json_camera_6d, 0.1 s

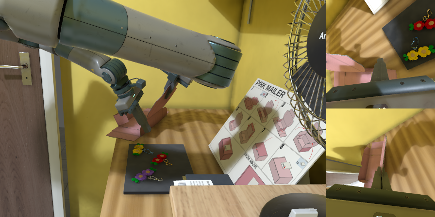R 12 -57 1087, -30 58 75, 80 59 -13, 2. L -61 78 1001, 41 79 46, -28 59 -76, 0. Base. Camera 416, 5 -95 -30
{"right": {"position": [0.012, -0.057, 1.087], "rotation": [0.520, -0.563, 0.642, 0.800, 0.585, -0.135], "gripper": 0.002}, "left": {"position": [-0.061, 0.078, 1.001], "rotation": [0.869, -0.185, -0.459, -0.275, 0.590, -0.759], "gripper": 0.000}, "base": [0.000, 0.000, 0.000]}

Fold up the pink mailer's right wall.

{"right": {"position": [0.013, -0.054, 1.088], "rotation": [0.517, -0.565, 0.643, 0.805, 0.577, -0.140], "gripper": 0.000}, "left": {"position": [-0.067, 0.089, 1.012], "rotation": [0.869, -0.185, -0.458, -0.275, 0.590, -0.759], "gripper": 0.000}, "base": [0.000, 0.000, 0.000]}
